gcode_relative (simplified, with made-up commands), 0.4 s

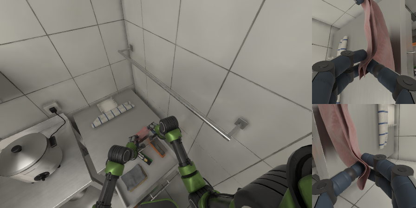R 550 -38 465, 64 47 -61, 53 30 79, 0, tips 0 -6 146, 12 4 148, -12 5 147. L 496 62 450, 85 -18 -50, -53 -30 -79, 0, tips 0 7 146, 12 -4 146, -12 -4 148. Base. Head -8 48. Camera 111 -11 1195, 66 -9 -74, -14 -99 0

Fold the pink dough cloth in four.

T1 G91 G1 X2.6 Y1.5 Z-33.2 A-2.5 B4.1 C-0.1 S0.5
T2 G91 G1 X1.9 Y1.1 Z-29.7 A-2.5 B4.1 C-0.1 S0.0
